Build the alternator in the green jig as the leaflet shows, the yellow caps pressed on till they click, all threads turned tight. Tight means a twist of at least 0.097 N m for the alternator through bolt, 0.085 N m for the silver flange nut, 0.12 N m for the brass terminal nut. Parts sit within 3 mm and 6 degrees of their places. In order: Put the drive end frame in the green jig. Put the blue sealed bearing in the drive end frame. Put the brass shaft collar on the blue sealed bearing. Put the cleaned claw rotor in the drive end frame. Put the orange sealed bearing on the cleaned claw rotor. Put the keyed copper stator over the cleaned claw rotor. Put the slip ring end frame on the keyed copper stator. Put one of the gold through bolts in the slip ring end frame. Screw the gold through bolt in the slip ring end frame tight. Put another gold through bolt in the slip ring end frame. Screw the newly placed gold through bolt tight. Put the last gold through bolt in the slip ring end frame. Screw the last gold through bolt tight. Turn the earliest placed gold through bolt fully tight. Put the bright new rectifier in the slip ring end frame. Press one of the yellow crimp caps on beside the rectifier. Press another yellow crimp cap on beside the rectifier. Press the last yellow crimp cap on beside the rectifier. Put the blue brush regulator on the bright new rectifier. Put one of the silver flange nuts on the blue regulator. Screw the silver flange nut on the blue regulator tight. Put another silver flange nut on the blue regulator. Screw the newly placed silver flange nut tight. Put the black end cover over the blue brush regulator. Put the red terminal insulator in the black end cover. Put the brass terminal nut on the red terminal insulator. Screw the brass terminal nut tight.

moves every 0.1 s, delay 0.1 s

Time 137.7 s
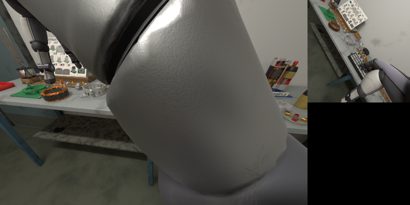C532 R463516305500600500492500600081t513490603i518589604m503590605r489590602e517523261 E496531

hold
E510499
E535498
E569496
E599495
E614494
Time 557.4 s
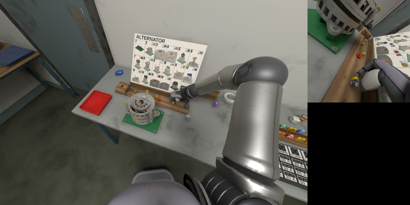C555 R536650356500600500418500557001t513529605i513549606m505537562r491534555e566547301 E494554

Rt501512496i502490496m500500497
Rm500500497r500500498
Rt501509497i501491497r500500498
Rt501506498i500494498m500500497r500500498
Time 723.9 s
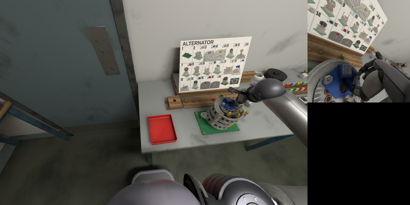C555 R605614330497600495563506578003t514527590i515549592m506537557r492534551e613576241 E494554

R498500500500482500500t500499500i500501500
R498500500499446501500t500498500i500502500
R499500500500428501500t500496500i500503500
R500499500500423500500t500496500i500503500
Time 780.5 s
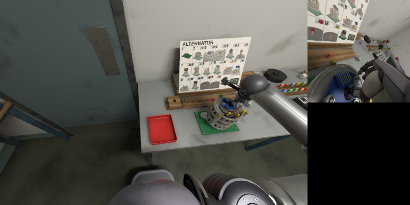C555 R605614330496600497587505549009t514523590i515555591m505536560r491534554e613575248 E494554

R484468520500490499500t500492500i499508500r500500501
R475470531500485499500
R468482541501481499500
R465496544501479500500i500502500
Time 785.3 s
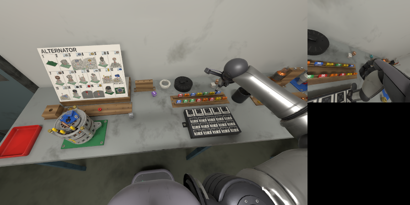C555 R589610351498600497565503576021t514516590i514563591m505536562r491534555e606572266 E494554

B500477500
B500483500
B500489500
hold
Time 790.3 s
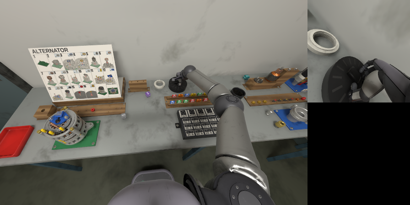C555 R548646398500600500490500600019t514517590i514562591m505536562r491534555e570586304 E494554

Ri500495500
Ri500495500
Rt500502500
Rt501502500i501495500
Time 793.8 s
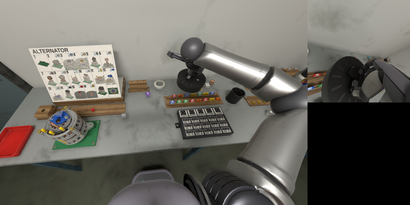C555 R549592352500600501574499567011t515522591i515555592m505537553r491536547e591557289 E494554

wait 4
R499500499
hold
hold
hold
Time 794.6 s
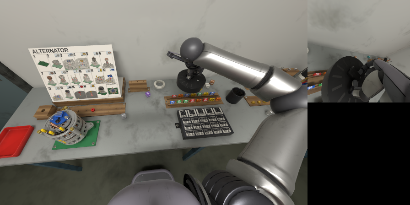C555 R549593352500600500574500567011t515522591i515555592m505537553r491536547e591557289 E494554

hold
B500504500
Rt499511495m500500499 B500510500
B500518500
B500526500
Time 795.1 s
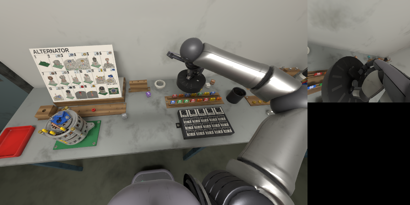C555 R549593351500600500574500567011t514522591i515555592m505537553r491536547e591557289 E494554

B500534500
B500541500
B500547500
B500552499
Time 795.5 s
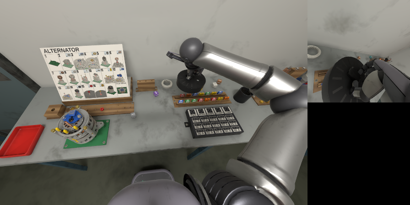C555 R549593351500600500574500567011t513523591i514555592m505537552r491536547e593557289 E494554

B500558499
B500563499
R498499499 B500567500
B500570500
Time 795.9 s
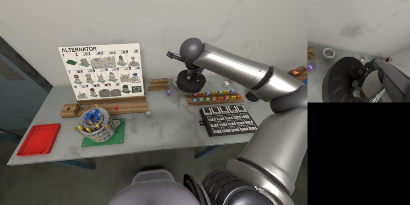C555 R549593352500600500574500567011t513523591i514555592m505537552r491536547e594557289 E494554

B499573500
B499576499
B500577499
B500577500
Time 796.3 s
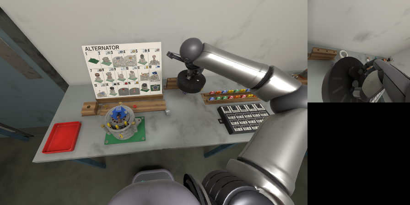C555 R549593352500600500574500567011t513523591i514555592m505537552r491536547e595557290 E494554

B500576500
B500575500
B500574499
B500571499
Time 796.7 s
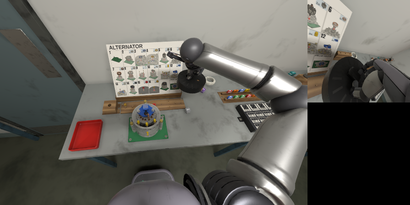C555 R549593352500600500574500567011t513523591i514555592m505537552r491536547e595557289 E494554

B500567500
B500563500
B500558500
B500553499
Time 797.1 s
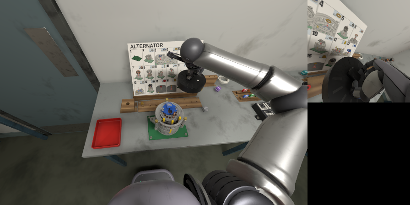C555 R549593352500600500574500567011t513523591i514555592m505537552r491536547e595557289 E494554

B500547500
B499541500
B500533500
B500526500
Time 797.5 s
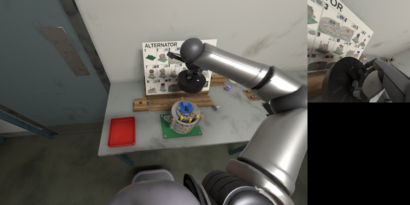C555 R550593352500600500574500567011t513523591i514555592m505537552r491536547e594557289 E494554

B500518500
Rt502511495 B500511500
hold
hold
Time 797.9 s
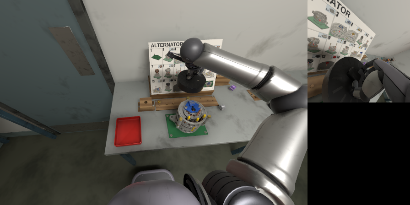C555 R550593352500600500574500567011t514523591i514555592m505537552r491536547e592557289 E494554

hold
hold
hold
R498496487500507500500e500492497
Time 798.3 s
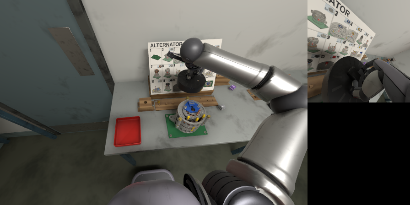C555 R549593352500600500574500567011t514523591i514555592m505537552r491536547e591557289 E494554

R499493474500515500500e500483493
R500491458500524500500e500476489
R501492447500530499500e500472486
R501494441500533499500e499470484
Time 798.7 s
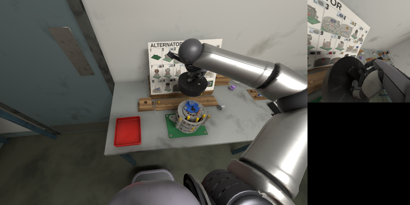C555 R549591343500600500585500553011t515523591i514555592m505537552r491536547e591553287 E494554

R501497440500534499500e499470483
R501502447500531500500e499476485
R501506457500526500500e499483489
R501506473
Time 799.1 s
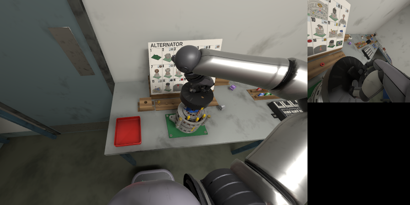C555 R550591326500600501598500520011t515523591i514555592m505537552r491536547e591544282 E494554

R500503486499509499500
hold
hold
R499499499500500500500
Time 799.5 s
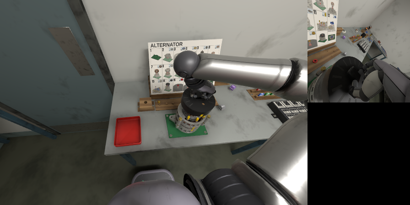C555 R551592321501600500600499509011t515523591i514555592m505537552r491536547e591542281 E494554

hold
hold
hold
R499504500500498501500
R499508500500497501500e502499497
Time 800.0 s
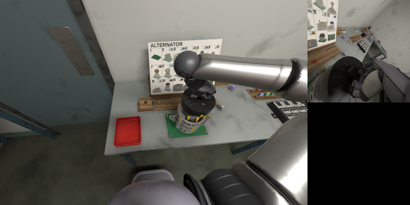C555 R551592320501600500600499510011t515523591i514555592m505537552r491536547e591542281 E494554

R499513499e501499498
R500515499e499497498
R499515499e498497500
R499513499e498497500
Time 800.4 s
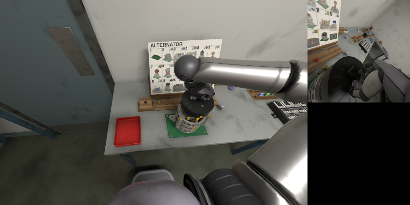C555 R551596320500600500599500512011t515523591i514555592m505537552r491536547e591542280 E494554

R499509499e498497500
hold
hold
hold
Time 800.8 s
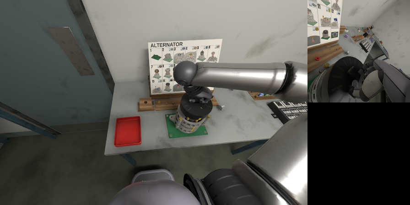C555 R551600320500600500599500512011t515523591i514555592m505537552r491536547e590541280 E494554

hold
R499500500
R499502500
R499504500e497496500
R499505499e496493499
R499506499e495492499
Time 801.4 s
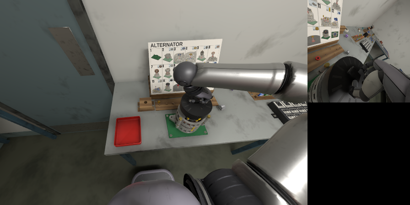C555 R551600320500600500599500512011t515523591i514555592m505537552r491536547e590541280 E494554

R499506499e495493499
R499506499e495494499
R499506500e495494499
R499506500e495494500
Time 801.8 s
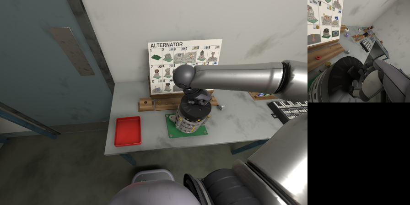C555 R551603320500600500599500512011t515523591i514555592m505537552r491536547e589538280 E494554

R499506500e495494500
R499506499e495493499
R499506499e494493499
R499506499e495495500
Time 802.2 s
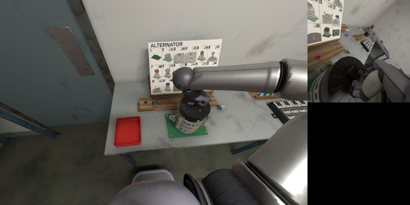C555 R551605320500600500599500512011t515523591i514555592m505537552r491536547e587536280 E494554

R499506499t499511495
R499506500
R499507500
R499506500
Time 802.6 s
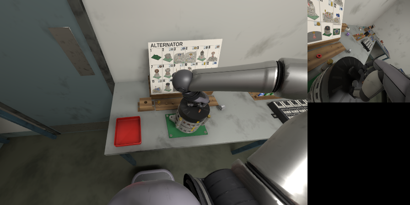C555 R551607320500600500599500512011t514523591i514555592m505537552r491536547e586535280 E494554

hold
hold
hold
R499500499499500500500
hold
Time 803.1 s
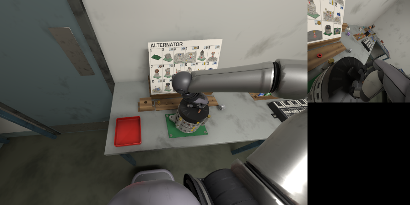C555 R551609320500600500599500512011t513523591i514555592m505537552r491536547e586535281 E494554

Rt501506498i501494498
Rt499500500i500499500
Rt500498500i500501500
Rt500497500i500503500
Rt500496500i500504500
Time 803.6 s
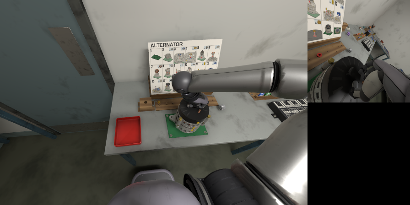C555 R551609320500600499599500512012t513522591i514555592m505537552r491536547e586535281 E494554

Rt499495500i499506500m500499502r500499502
Rt500497500i499504500m500499506r500499504
Rt501499500m500499507r500500505
R499490501500497500500m500500507r500499505
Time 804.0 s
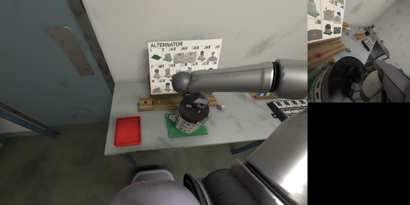C555 R551609320500600499599500512019t512517591i514561592m505536554r492535548e585535281 E494554

R500474504500491500500r500499504
R501462509501482500500m500500503r500499504
R503457514501472500500e518499476
R504459518500465500500m500500501e523505475
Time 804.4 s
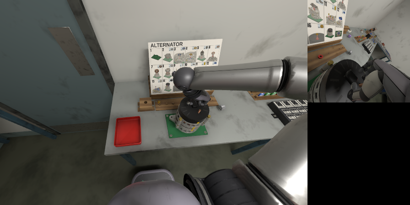C555 R551603321500600499598501520019t514517591i514561592m505536561r492534554e587534278 E494554

R505461520500461500500e525511476
R505465521500459500500
R504470521501459499500e525522482
R504477520501459499500e525529486
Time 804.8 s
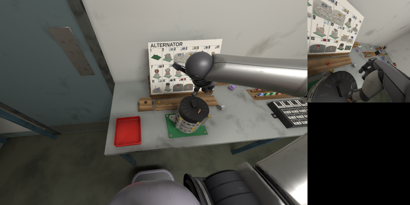C555 R553590328499600499582501557019t514517591i514561592m505536562r492534555e594536270 E494554

R504483521501459499500e525536491
R505489521500459500500e522537492
R505492521500459500500e519533492
R505495520500459500500e515528492
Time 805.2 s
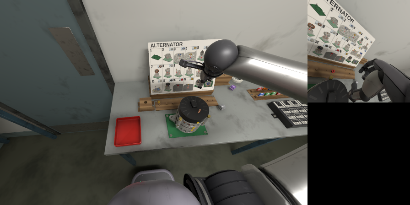C555 R554584335499600500548501588019t514517591i514561592m505536562r492534555e602546266 E494554

R504497521501459499500
R504501521501459499500
R504504521501459500500
R504512520500459500500
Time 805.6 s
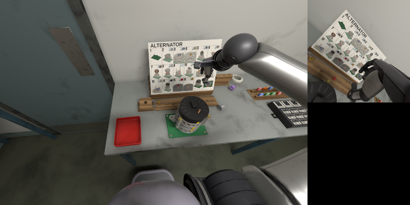C555 R556583342500600499504501600019t514517591i514561592m505536562r492534555e606554265 E494554

R504523520500460500500
R504538518500463500500
R503553517501467500500
R503564515501471500500
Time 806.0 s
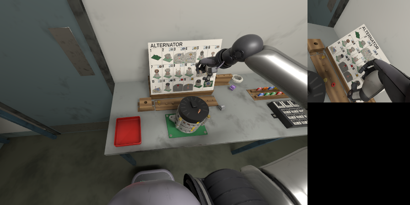C555 R557589348500600499461501592019t514517591i514561592m505536562r492534555e607558266 E494554

R503569513501473500500
R503570513501473500500
R502571512501473500500
R502571513501473500500
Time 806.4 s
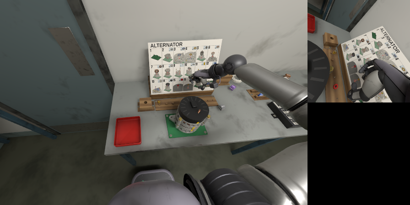C555 R558611353499600499434500575019t514517591i514561592m505536562r492534555e606562270 E494554

R502571513501473500500
R502567512501476500500
R502561510501479500500
R501547506501485500500
